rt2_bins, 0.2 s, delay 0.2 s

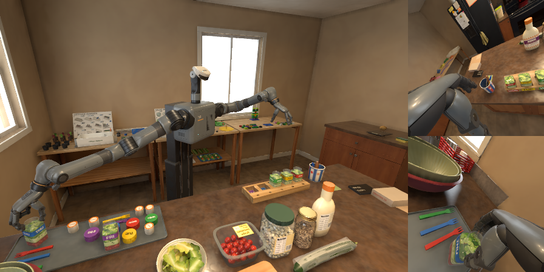R -88 -917 104, 2 0 -100, -11 -99 0, 45, tips 17 12 124, 26 74 124, 6 72 125, -13 40 67. L 513 382 359, 1 -1 -100, -100 0 -1, 96, tips 17 13 122, 29 -106 123, 6 -107 125, -18 -107 121. Base. Camera 856 -1038 701, -55 77 -32, 81 58 1

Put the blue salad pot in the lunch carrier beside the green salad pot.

0 128 128 130 128 128 128 184 129 136 127 127 125 127 128 124 127 128 128 126 128 128 128 128 128 128 0 128 128 128 128 128 128 128 128 128 128 128 128 128 128 128
